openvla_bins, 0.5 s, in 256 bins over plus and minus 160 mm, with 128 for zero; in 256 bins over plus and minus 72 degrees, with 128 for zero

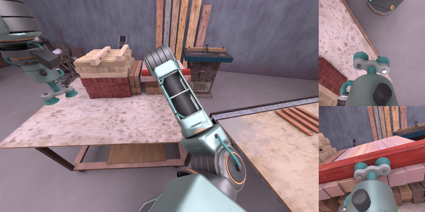R 54 -260 847, -5 -66 75, 100 -3 5, 0. L -282 -24 310, 0 75 66, -68 48 -55, 40. Camera 1341, 0 -75 -66

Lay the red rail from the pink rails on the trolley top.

128 120 118 128 128 128 0 128 128 128 128 128 128 255
